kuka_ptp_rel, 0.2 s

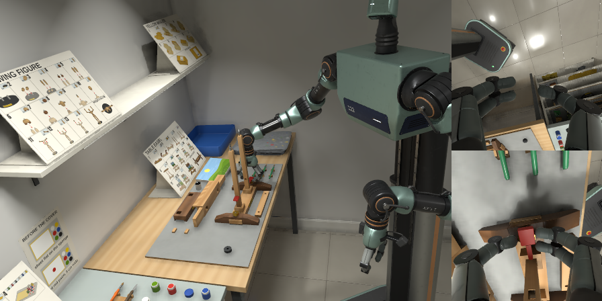R joints -5 46 74 48 -73 -150, 378 -550 59, 3 -1 -100, -75 66 -3, 26, tips 0 -22 129, 12 20 131, -12 20 131. L joints -21 24 133 25 -104 -129, 306 279 178, 7 -4 -100, 83 55 3, 32, tips 0 25 130, 12 -24 131, -12 -24 131. Torso joints 874. Base. Camera 843 981 992, -21 -88 -42, -94 30 -15

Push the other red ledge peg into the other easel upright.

R: PTP_REL {A1 1.21, A2 0.31, A3 -2.89, A4 3.60, A5 -0.30, A6 -6.99}
R: GRIP(25.8)
L: PTP_REL {A1 -0.04, A2 0.07, A3 0.02, A4 0.05, A5 0.05, A6 0.05}
